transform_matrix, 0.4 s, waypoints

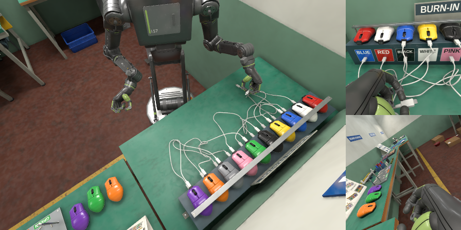R 408 -258 102, 92 16 -35, 17 -99 -1, 10, tips 18 29 106, 18 64 107, 6 43 74, -10 40 66, -22 39 60. L 353 422 79, 40 -30 -86, -60 -80 0, 2, tips 18 -34 106, 21 -57 108, 7 -45 63, -10 -43 56, -22 -42 51. Base. Camera 871 -1 855, -48 0 -87, 10 99 -5
right matrix: 0.346 0.169 0.923 0.408 0.052 -0.986 0.161 -0.258 0.937 -0.007 -0.350 0.102; gripper: 0.010; thumb: 0.018 0.029 0.106; index: 0.018 0.064 0.107; middle: 0.006 0.043 0.074; ring: -0.010 0.040 0.066; little: -0.022 0.039 0.060
left matrix: 0.689 -0.602 0.403 0.353 -0.520 -0.799 -0.302 0.422 0.504 -0.001 -0.864 0.079; gripper: 0.002; thumb: 0.018 -0.034 0.106; index: 0.021 -0.057 0.108; middle: 0.007 -0.045 0.063; ring: -0.010 -0.043 0.056; little: -0.022 -0.042 0.051
base: 0.000 0.000 0.000

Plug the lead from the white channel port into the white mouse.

right matrix: 0.346 0.169 0.923 0.408 0.053 -0.986 0.160 -0.258 0.937 -0.006 -0.350 0.102; ring: -0.010 0.041 0.066; little: -0.021 0.039 0.060
left matrix: 0.856 -0.085 0.510 0.375 -0.078 -0.996 -0.035 0.487 0.511 -0.010 -0.859 0.097; gripper: 0.000; thumb: 0.019 -0.048 0.099; index: 0.021 -0.043 0.099; middle: 0.007 -0.044 0.063; ring: -0.011 -0.043 0.056; little: -0.021 -0.041 0.051
